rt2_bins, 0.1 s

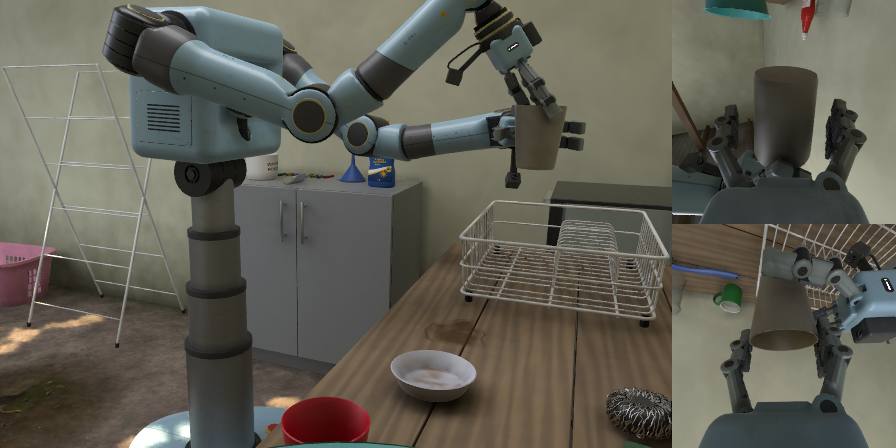R 716 -77 334, 53 20 -83, -34 94 1, 77. L 711 -93 300, 35 -94 -1, 94 35 -1, 104. Camera 774 -1041 348, -40 89 -21, 91 41 0

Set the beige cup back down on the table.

0 131 118 128 128 128 128 70 128 128 128 128 128 128 0
